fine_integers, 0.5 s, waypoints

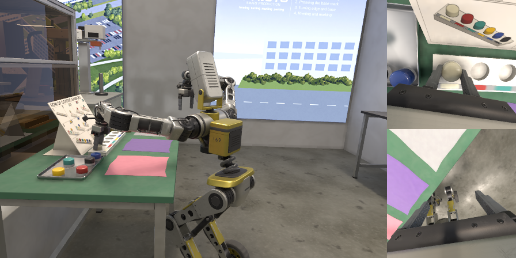R 352 -197 204, 0 0 -100, 0 -100 0, 110. L 466 397 41, 18 10 -98, 49 -87 0, 43. Base. Camera -725 1208 460, 57 -79 -22, -81 -59 5
35186,-19657,20429,31415,4,6,11000,46553,39689,4143,-29771,-7761,-3018,4337,0,0,0

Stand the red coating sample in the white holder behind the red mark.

35181,-19655,20428,31415,4,6,11000,46567,39692,4344,-29775,-7763,-3009,5837,-29,6,-2
